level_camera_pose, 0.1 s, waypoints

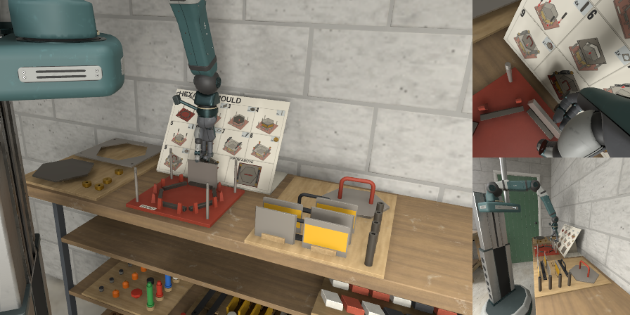R -102 444 1164, -18 80 -57, 24 60 77, 18, tips 16 39 123, 23 71 98, 5 74 104. Base. Camera 553, 1 35 94, 100 -3 0
R474611541482580443524560577018t500500500i500500500m500500500 B500500500

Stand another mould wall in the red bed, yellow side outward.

R480599537482580443524560576021t499497502
